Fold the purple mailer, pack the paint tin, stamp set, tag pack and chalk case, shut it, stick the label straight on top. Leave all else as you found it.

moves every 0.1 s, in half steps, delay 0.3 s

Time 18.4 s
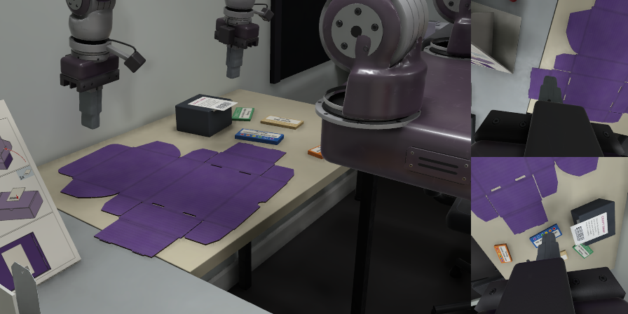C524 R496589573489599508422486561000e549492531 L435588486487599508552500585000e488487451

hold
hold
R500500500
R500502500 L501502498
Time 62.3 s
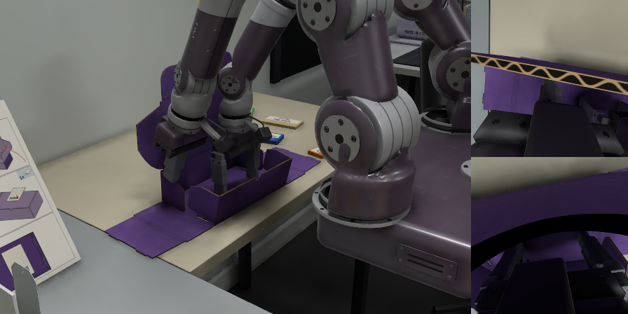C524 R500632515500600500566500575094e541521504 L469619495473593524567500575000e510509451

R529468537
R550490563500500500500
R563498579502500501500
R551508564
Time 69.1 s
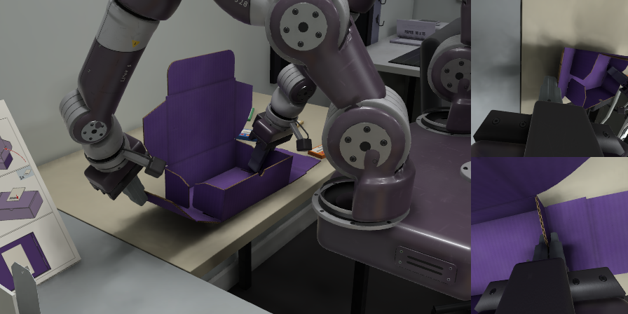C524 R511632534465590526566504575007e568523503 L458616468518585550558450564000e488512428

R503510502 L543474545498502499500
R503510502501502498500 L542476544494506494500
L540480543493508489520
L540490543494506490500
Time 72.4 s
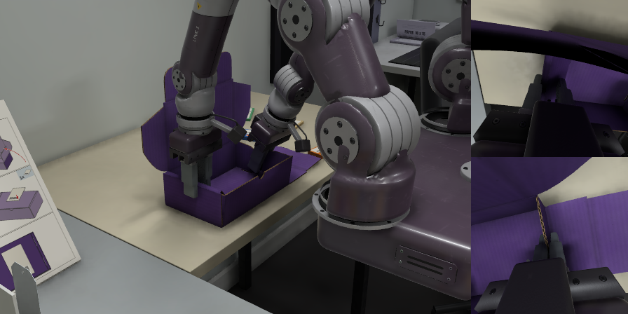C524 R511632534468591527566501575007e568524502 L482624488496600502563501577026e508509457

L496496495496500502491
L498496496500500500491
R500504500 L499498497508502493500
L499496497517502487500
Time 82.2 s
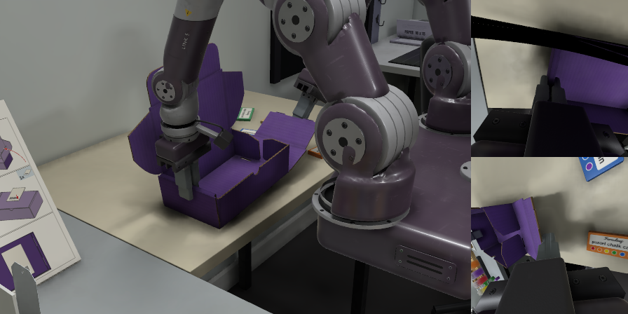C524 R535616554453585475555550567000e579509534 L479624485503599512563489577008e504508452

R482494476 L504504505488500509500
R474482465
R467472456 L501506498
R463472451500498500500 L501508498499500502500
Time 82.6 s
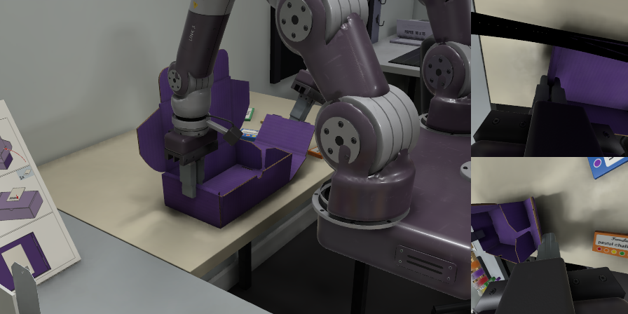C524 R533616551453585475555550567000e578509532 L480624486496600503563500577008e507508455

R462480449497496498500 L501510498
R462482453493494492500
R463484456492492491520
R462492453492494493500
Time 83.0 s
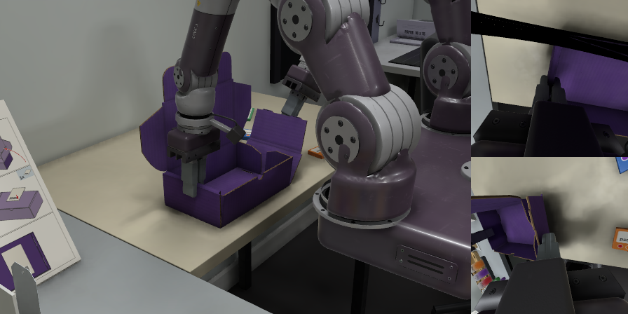C524 R526611543453585475555550567000e575505525 L480624486494600500563504577009e508508457

R471498463
R484498479498498499500
hold
hold
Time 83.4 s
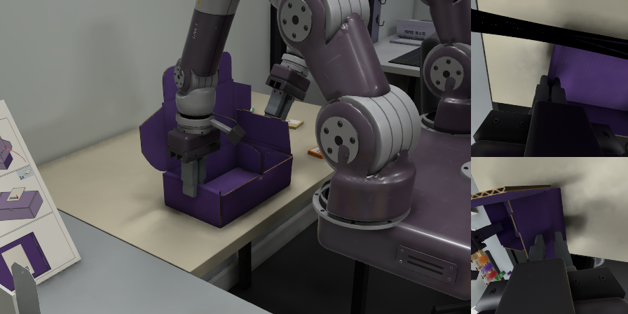C524 R518609533460586469555550567020e570504521 L480624486493600500563504577009e508508456

hold
hold
hold
R502514501499502502533
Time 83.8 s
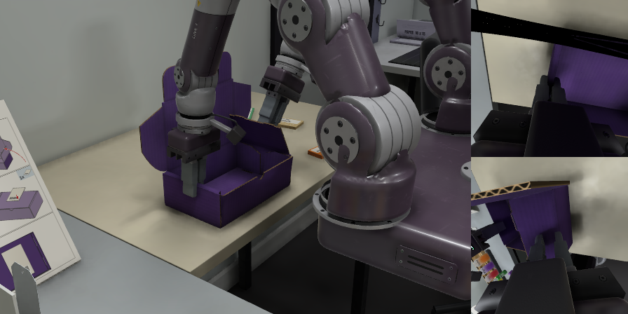C524 R516609531461586468555549568020e569504520 L480624486493600500563504577009e508508456

R501528498496504502500
R494538490495502504500
R487536483
R487534483506500494500
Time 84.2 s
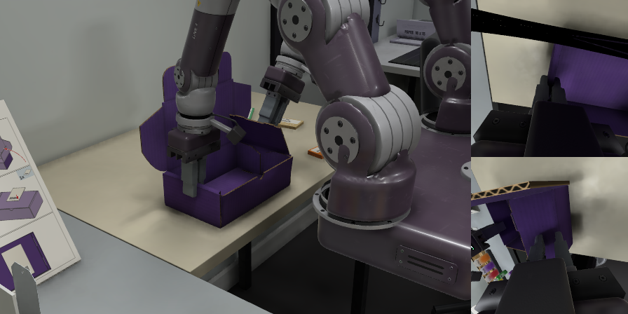C524 R516611531460586468555550567041e568506521 L480624486493600501563504577009e508508457

R492532486516500484500
R496526491522498478500
R498520492523498476496
R498520495524496474500
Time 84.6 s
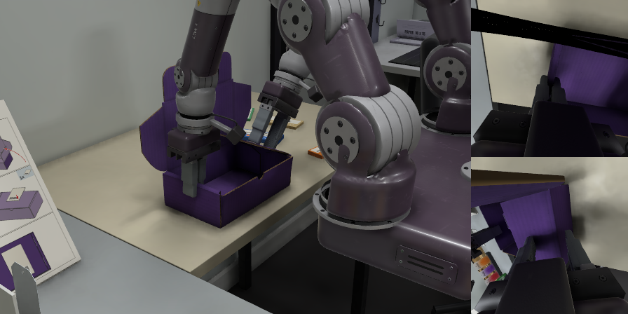C524 R514618528461587469556549567053e563509521 L480624486493600501563504577009e508508456

R498518496521496475500
R498512499513498485500
R500504500507500495500
hold
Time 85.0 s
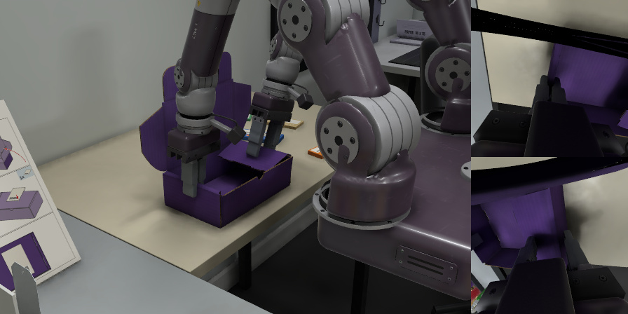C524 R513622527478596483561527574049e556509516 L480624486493600501563504577009e508508457

hold
R503502502510500490492 L501508498
R504502505520500481485 L501506498
R504502505525500480500
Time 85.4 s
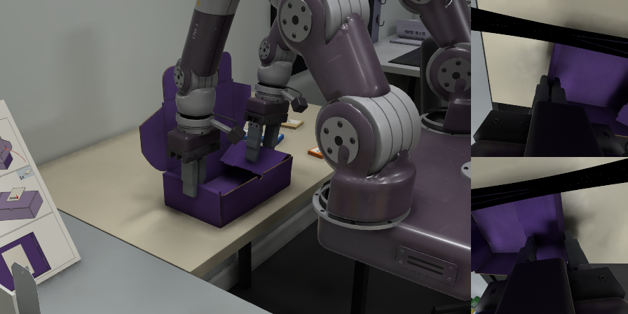C524 R513623526482598487562521575049e555508515 L480624486493600501563504577009e508508457

R503500502529500477490
R508498507538502469500
R506496510545502466490
R503494511534500476490
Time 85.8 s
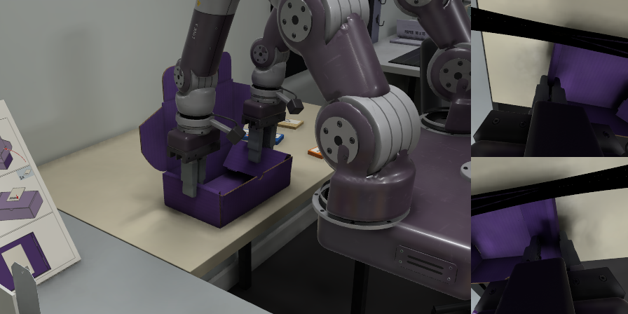C524 R514624527493600499564506577034e552508511 L480624486493600500563504577009e508508456

R499494506514500492490
R499496502503500499491
R498496499499500502492
R498496499491500508500
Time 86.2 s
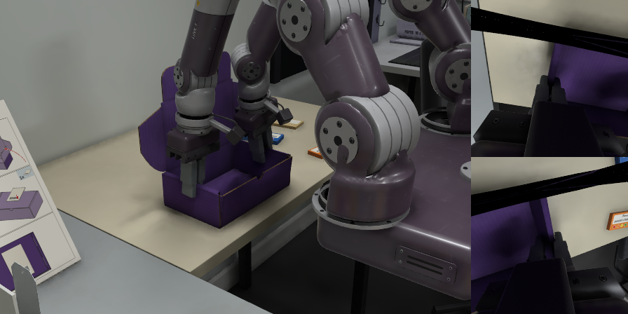C524 R515624530515596525562472573019e545512504 L480624486493600500563504577009e508508456

R499496497482500515500
R500496500481500517500
R500496500481500517500
R498496499482500515500
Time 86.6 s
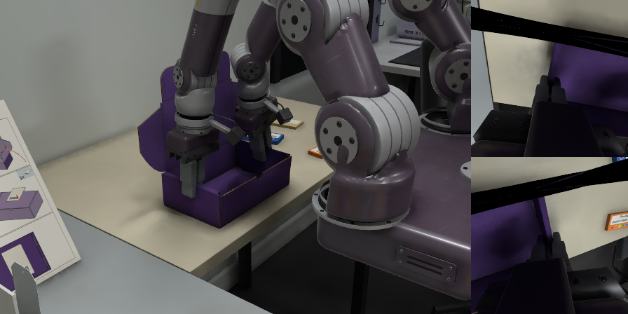C524 R515623530511597520563478574013e548510506 L480624486493600500563504577009e508508456

R498496499486500513500
R500500500
R500502500505502498500
hold
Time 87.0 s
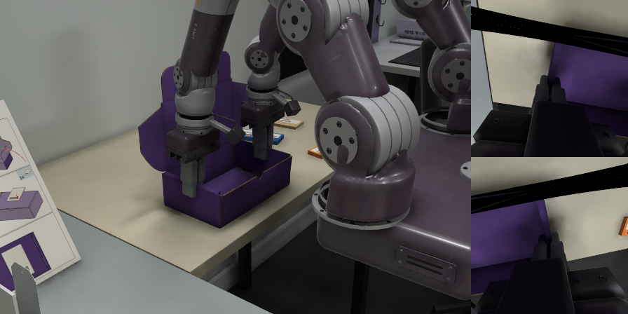C524 R515623530500600507564495577009e551508510 L480624486493600501563504577009e508508456

R501500498504500498500
hold
hold
R501504498 L501506498497502501500
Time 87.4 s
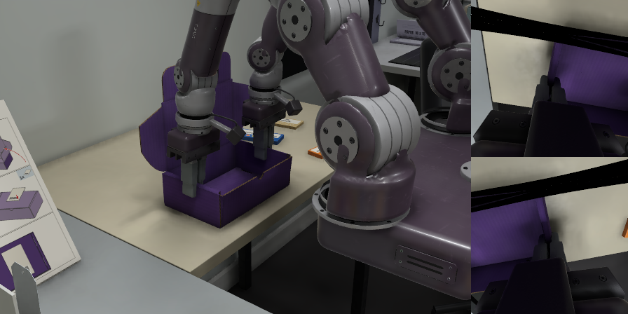C524 R515623530498600506564497577009e551508510 L480624486493600500563504577009e508508456

R501508498504500498500 L498510499496502502500
R501512498 L498512496492502507500
R501514498505500496500 L498516496484500512500
R501516498505500496495 L496518495480500514495
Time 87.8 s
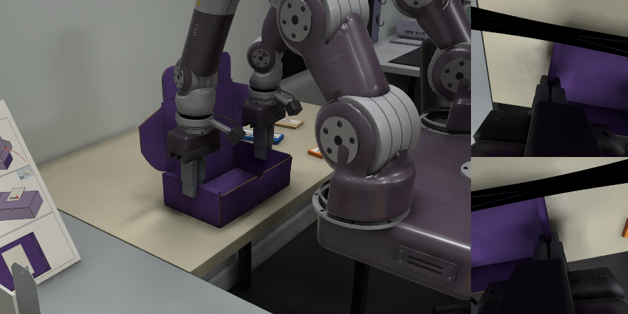C524 R515623530498600506564496577009e551509510 L480624486493600500564505577009e508508457

R501518498503500495495 L496518495480500514500
R501518498503502495495 L496518495479500516500
R502518501504500493500 L494516494479502516500
R502518501507500492500 L494516494479502516493
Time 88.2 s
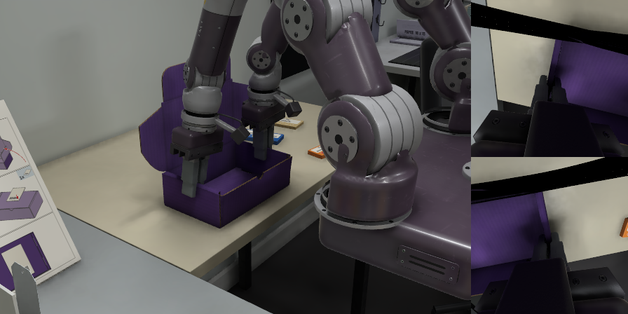C524 R515624530499600509564493577010e550509509 L480624486486599492563516576011e510510460

L492514493480500514493
R502516501506500494500 L494514494485500510492
R502516501507500492500 L494512494493502505508
R502516501507500492500 L494508494
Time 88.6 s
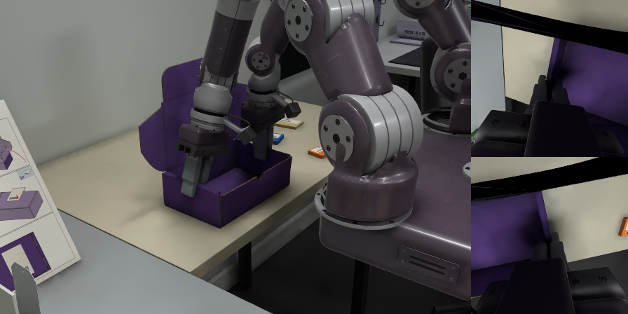C524 R515624530501599511564491576010e550509509 L479624486475595479560532573015e513512464

R502516501504500493500 L497492498
L498490499
R503516499504500493500 L498494499502500497500
R505516503515500486500 L502496501516500484500
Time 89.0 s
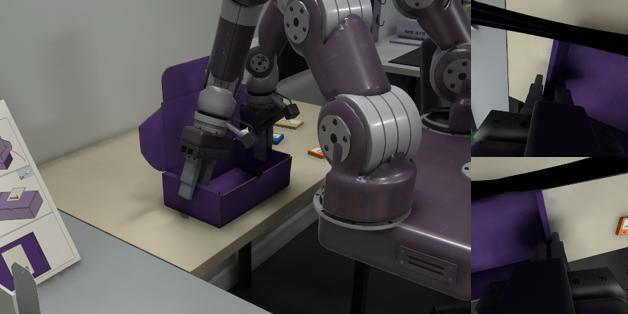C524 R515624530503599514564487576011e549510508 L479625485471592474559538571025e514514466

R507516504525502475500 L503496502532502472500
R507514504528502475494 L503496502539502467500
R507514504524500479493 L502496504536502470500
R507512504515500486492 L501496503522500482500
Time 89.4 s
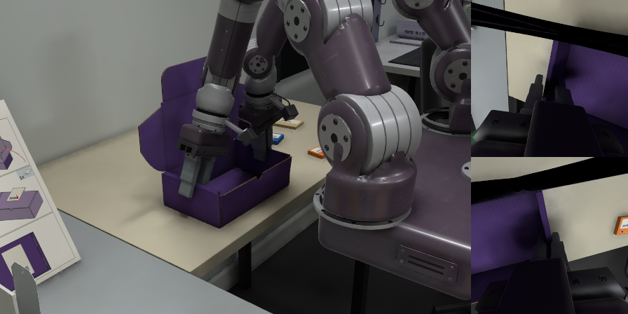C524 R515624530507598518563482575012e548510506 L479624485476595479560532573024e513512464

R507512504508500493508 L499496502508500493500
R507506504505500496500 L499496502503500499500
R503492502
R504488500500500500500
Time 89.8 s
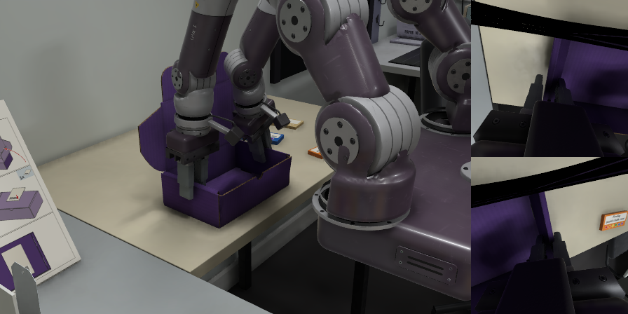C524 R516624531520593532560463571024e543515502 L480624486496600503564501577024e507508456

R503494499495500504500
R502498497483500513500
R498498495467500525500
R498496495462498531500
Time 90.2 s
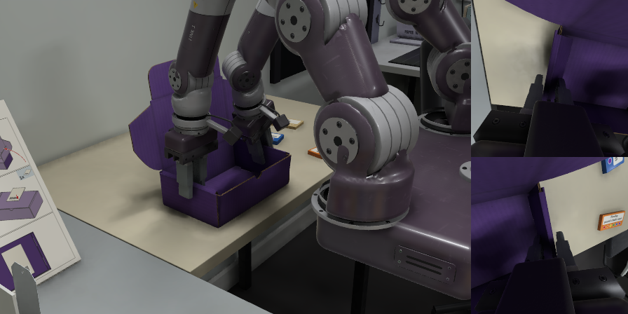C524 R516624531520592532560462570025e543514502 L480624486496600503564500577024e507508455

R496494495463498532500
R497496498476500521500
hold
hold
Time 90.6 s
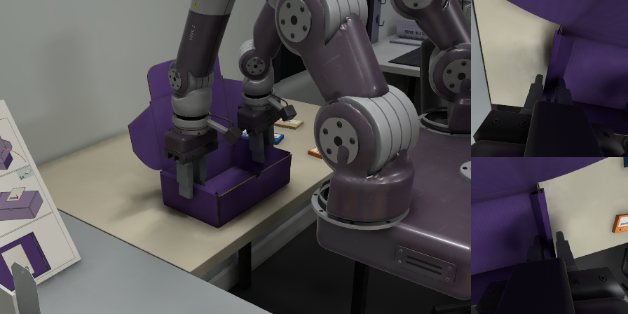C524 R515624530505599513564486576025e549509507 L480624486496600504564500577024e507508455

hold
R502498501
hold
L501500498492500507500
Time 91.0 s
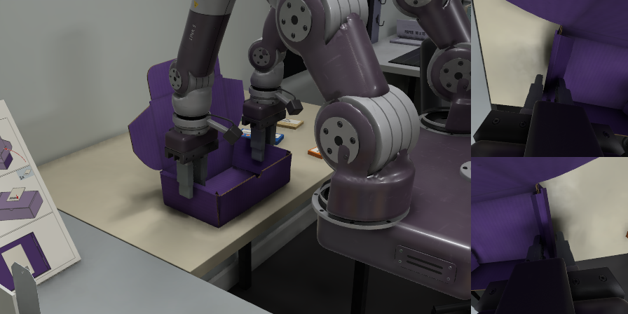C524 R515624529496600503564500577025e552508511 L480624486496600503564500577024e507508455

L500498500479498516500
L499498502473498524500
L497500498471498527484
L495500497476500521500
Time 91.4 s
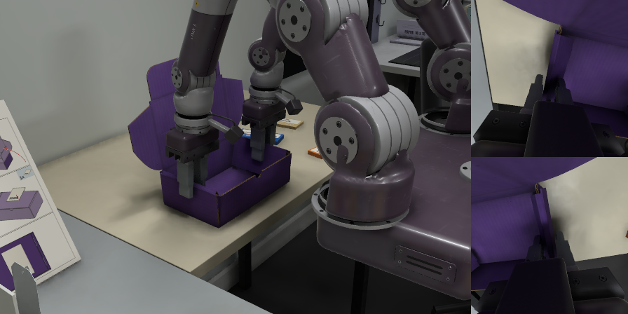C524 R515623530496600503564500577025e552508511 L480624486493600499564505577024e507508456

L497500498490500510500
L498500496
hold
R499498497508500493500 L500498496504500498500
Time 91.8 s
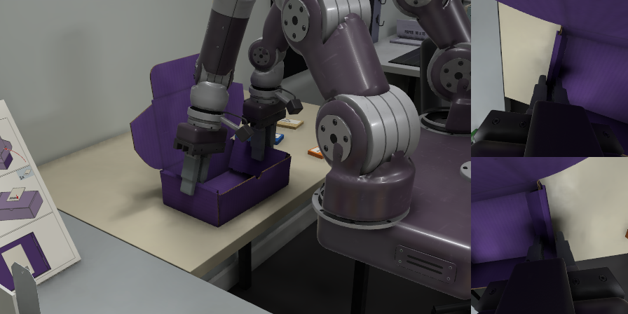C524 R515623530496600503564500577025e552508511 L479624486478596481561528574014e512511463

R493498496519498483500 L500498496512500491500
R493498496527498476500 L500498496518500485500
R497500501533500475484 L499498497522500482500
R500500504527500481500 L501498498522500482492
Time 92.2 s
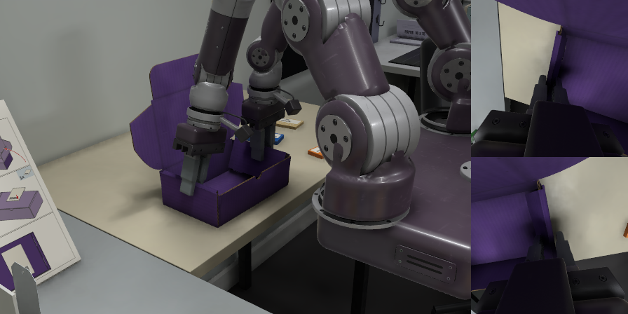C524 R514623529502600509564492577025e550509508 L479624486482597486562523575013e511510461

R501500503 L502498501520500486504
R500500500 L502500504511500493500
L502502501500500500500
R501500498495500504500 L502504501495502504500
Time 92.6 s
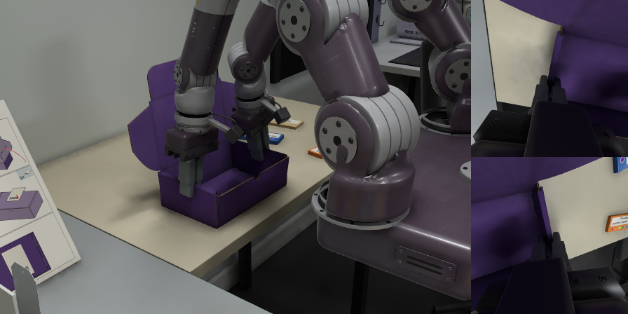C524 R514623530515596525561471574014e545512504 L479623486493600499563505577009e508508457

R503500499487500511500
R503500499481500517500
R503500499481500517490 L502504501500500500500
R501500498481500517500
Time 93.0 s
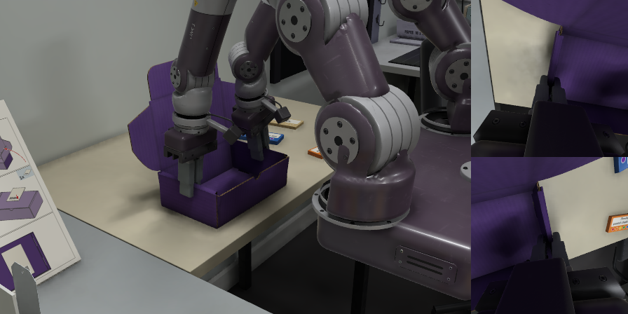C524 R514623530512597522562475575013e546512504 L479623486493600500564504577009e507508456

R501498498482500515497
R500500500
R502504501501500498500
R502504501505500496500
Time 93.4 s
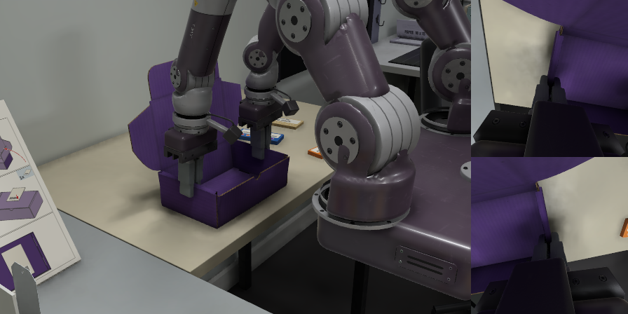C524 R514623530497600505564498577009e551508510 L479624486494600500564504577009e507508456

R502504501505500496500
hold
hold
R500508500497500498500 L503506499500500496500
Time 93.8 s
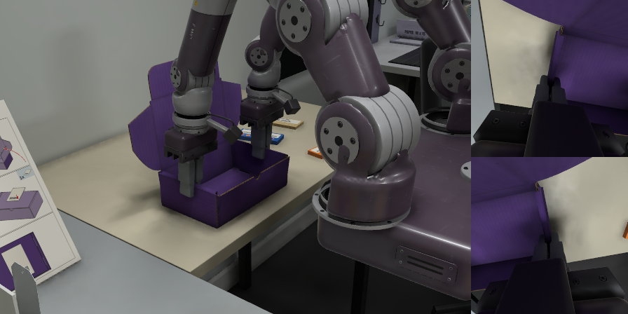C524 R514623530498600506564497577009e551508510 L479624486494600500564504577009e507508456

R500510500491500500500 L503510499500502491500
R500514500492502498500 L502512501499502493500
R500518500 L502516501
R500520500 L502518501
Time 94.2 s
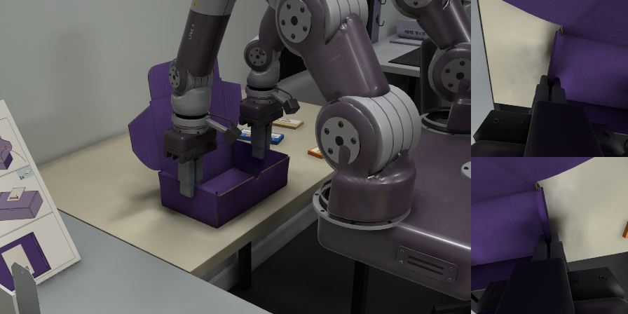C524 R514623530498600504564498577009e551509510 L479624486496600501564502577009e507508456

R500520500 L503518499
hold
R500518500500500500500 L503518499
hold
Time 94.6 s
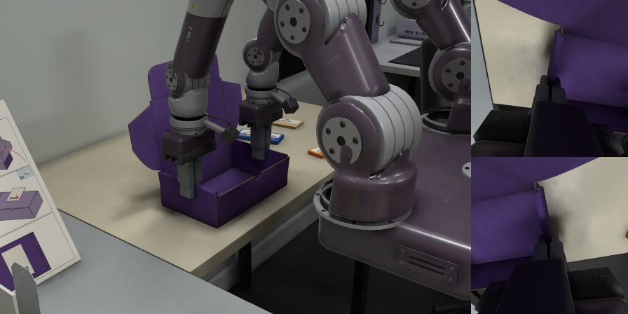C524 R514624530499600502564499577009e550510512 L479624486498600501564501577009e505509456

hold
hold
R503518502 L499518497
R504520505 L498520496
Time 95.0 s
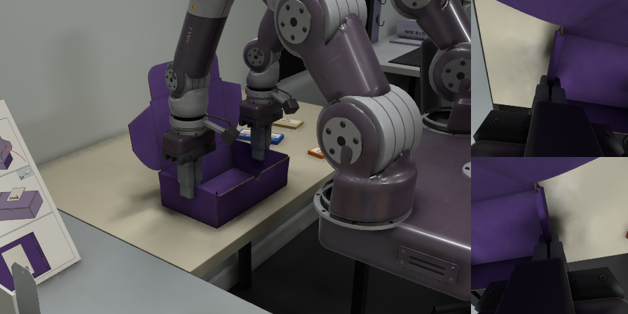C524 R514624530499600502564499577009e550510512 L479624486498600501564501577009e505510457

R504522505498500499500 L498522495501502498500
R506524506497500501500 L497522494502502497500
L497524494
hold
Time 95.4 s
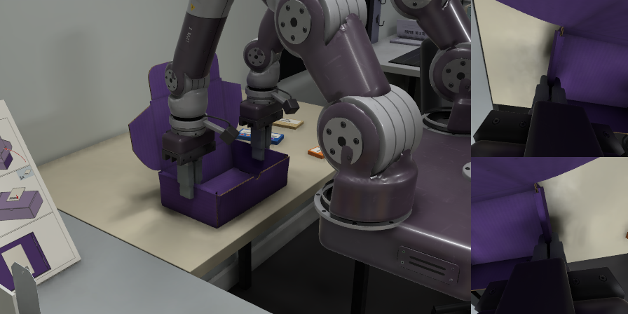C524 R514624530498600501564500577009e550510512 L479624486498600502564500577009e505510456

hold
R506512506506500494500 L497512494493500505500
R506502506510500490500 L497502494489500507500
R506500506 L497500494492502507500
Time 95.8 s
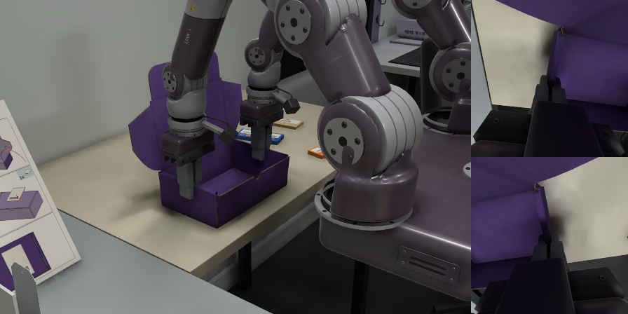C524 R514624530497600500564502577009e550510512 L479625486499600503564498577009e504510456

hold
R507504504 L498504495
R508510502 L499510493497500501500
R508514502 L499514493
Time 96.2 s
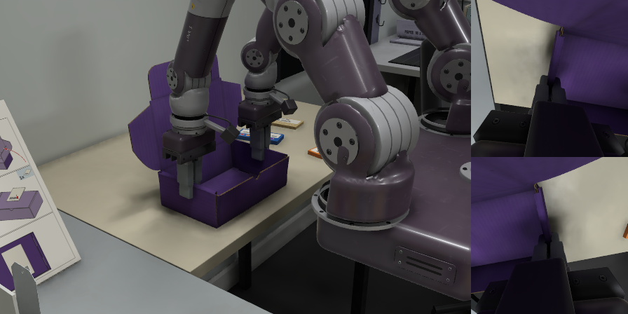C524 R514624530501600504564497577009e550510511 L478624486496600498564504577009e506509457

R508520502501500498500 L499518493
R508522502 L499522493500502500500
R508524502501500498500 L498524495
hold
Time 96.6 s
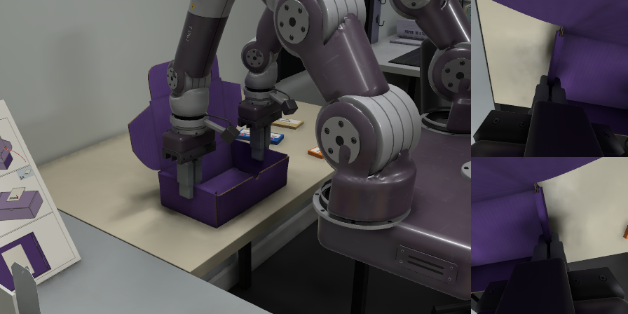C524 R514624530500600504564497577009e550510511 L478624486496600499564503577009e506510457

hold
R506510501499500497500 L500510496498500499500
R504500500498500499500 L502500497499500497500
R504498500 L502498497
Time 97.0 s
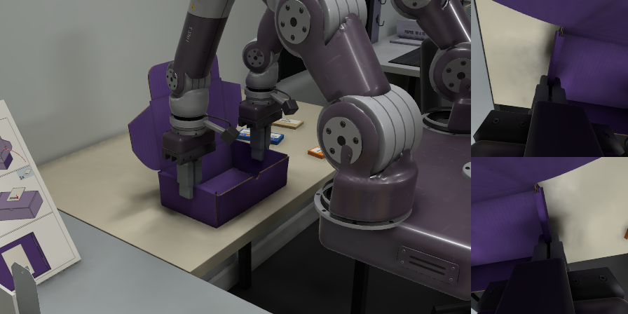C524 R514624530499600503564498577009e550510512 L478625486497600500564502577009e505510457

R504496500500500500510 L502496497500502500510
R505494498 L502494497503502499500
R503492499499500502500 L501492498
L501496498
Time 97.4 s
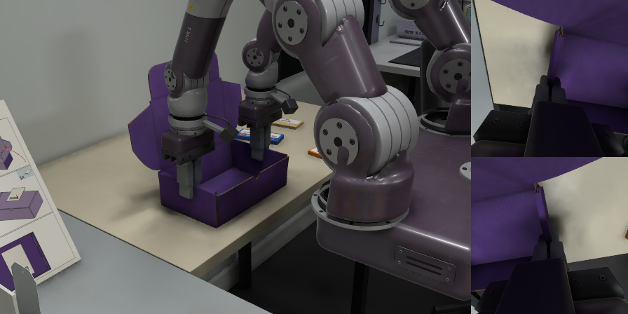C524 R514624530499600502564499577009e551510511 L479625486498600500564502577009e506510456

L501498498500500500500
hold
hold
R503500499510500490500 L501500498491500508500
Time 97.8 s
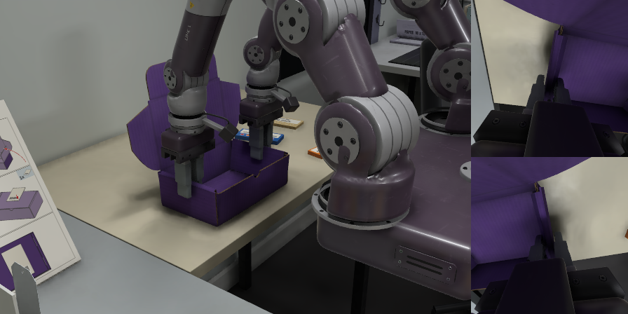C524 R514623530498600501564500577020e551509511 L479624486499600501564500576020e506509456

R503500502519500483489 L499500497481500517489
R503498502516500488500 L499498497486500513500
R502498501 L501498498494500506497
R503500499503500499497
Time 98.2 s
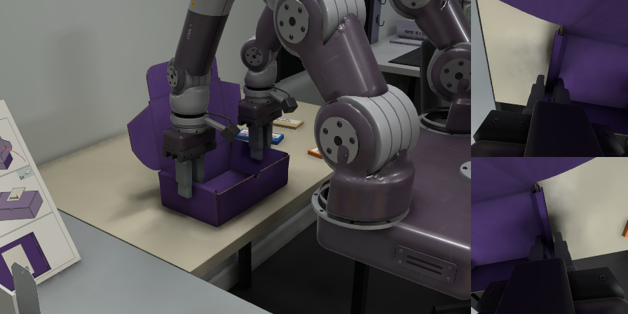C524 R514623530503600506564494577020e550509511 L479624486495600496564506576015e506509456

R503500499500500500497 L501500498499500502497
R500498500501500498497 L501500498498500499497
R500498500503500499497 L501500498498500499497
R500498500503500499497 L501498498499502502500
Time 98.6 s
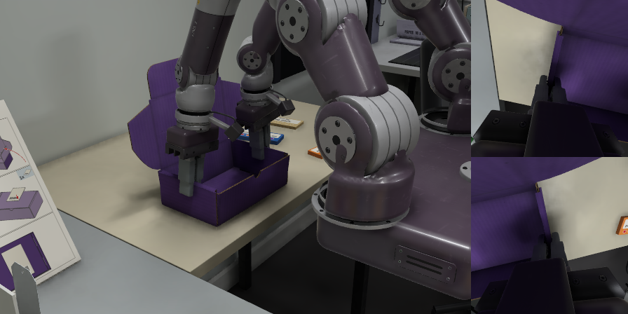C524 R514623530506599510564488576011e549510509 L479623486491599492564512576010e508509459

R503498499502500501497 L502498497499502502500
R503498499495500504500 L502498497504500498500
R502500501492500507497 L502500497507500492500
R502504504494500506500 L499504497506500494500
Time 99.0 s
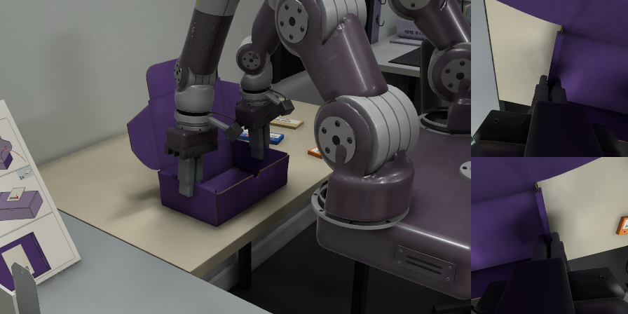C524 R514623530506599510564489576011e549510509 L479624486491599493564511576010e508509458

R504508505 L496508495
R507512504 L497512494500502500500
R507514504501500498500 L497514494
R507518504 L497518494
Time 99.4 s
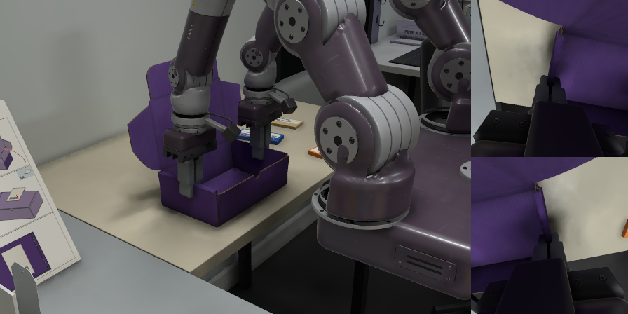C524 R514624530501600505564496577009e550510511 L479624486495600498564504577009e506509457

R507522504499500497500 L497522494498500499500
R507524504499500497500 L497524494
R507524504 L497524494
hold
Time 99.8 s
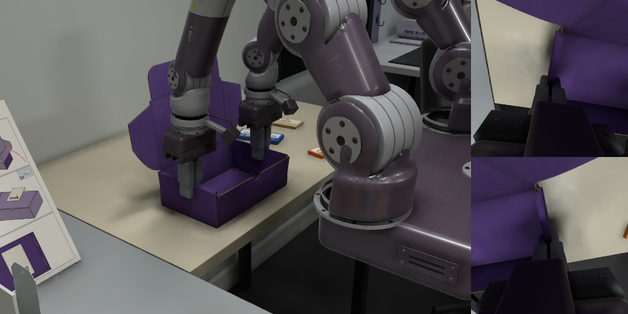C524 R514624530499600504564497577009e550510511 L479624486496600500564502577009e505510457

hold
hold
R507524504
hold
